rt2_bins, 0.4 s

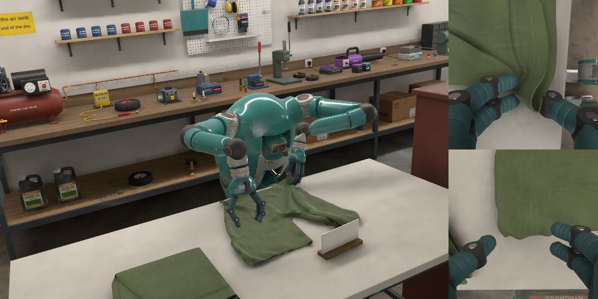R 630 -490 117, 25 -4 -97, 8 100 -2, 57, tips 0 -38 145, 12 36 146, -12 36 146. L 318 -52 18, 12 -41 -91, -99 6 -15, 9, tips 0 13 144, 12 -14 146, -12 -11 144. Base. Camera 1638 -1121 781, -82 46 -33, 51 85 -8

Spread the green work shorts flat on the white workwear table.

0 132 161 130 129 126 133 135 128 128 128 128 128 128 128 129 128 127 132 136 128 128 128 175 128 135 128 128 125 128 128 121 128 128 128 128
